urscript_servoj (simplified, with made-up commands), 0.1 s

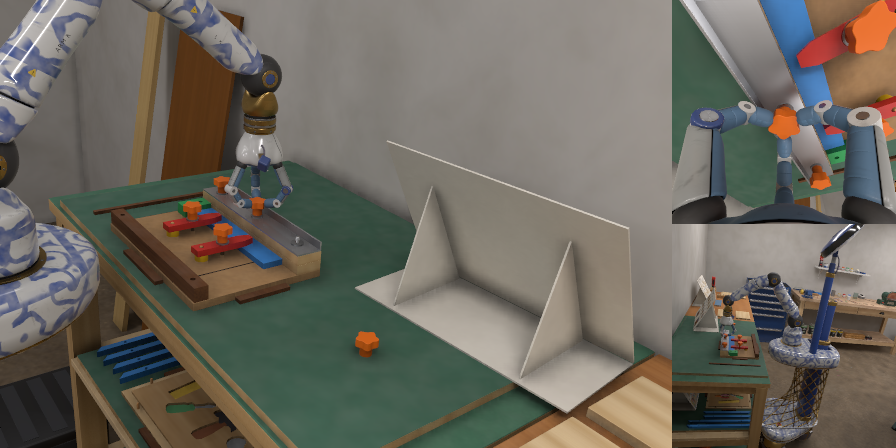R joints -6 31 -9 99 5 50 -128, 536 -8 92, 0 -1 -100, -55 84 -1, 28, tips 0 -21 131, 20 11 131, -19 12 131. Torso joints 531. Base. Camera -132 -1052 593, 59 71 -39, 79 -61 8
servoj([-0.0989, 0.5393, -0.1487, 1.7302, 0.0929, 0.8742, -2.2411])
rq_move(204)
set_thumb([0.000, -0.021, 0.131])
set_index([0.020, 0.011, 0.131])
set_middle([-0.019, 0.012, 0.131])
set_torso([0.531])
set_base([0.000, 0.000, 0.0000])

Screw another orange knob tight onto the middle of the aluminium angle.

servoj([-0.2088, 0.5482, -0.2947, 1.7348, 0.1936, 0.8770, -1.8234])
rq_move(231)
set_thumb([0.000, -0.015, 0.128])
set_index([0.009, 0.005, 0.125])
set_middle([-0.009, 0.005, 0.125])
set_base([0.000, 0.000, -0.0001])
